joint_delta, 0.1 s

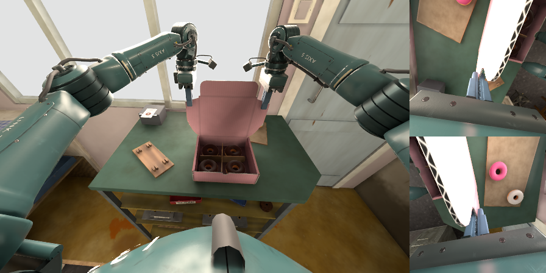R joints 97 16 -79 48 -94 105 -62, 606 -161 227, -1 -1 -100, 100 6 -1, 2. L joints 98 15 -80 53 -91 105 -48, 590 123 231, -1 0 -100, -100 -6 1, 2. Torso joints 385. Base. Head 6 41. Camera 113 10 481, 75 9 -66, 11 -99 0

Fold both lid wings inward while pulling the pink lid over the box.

R499505501511500499510498 L500502500505501500508498 B500500500 E499500
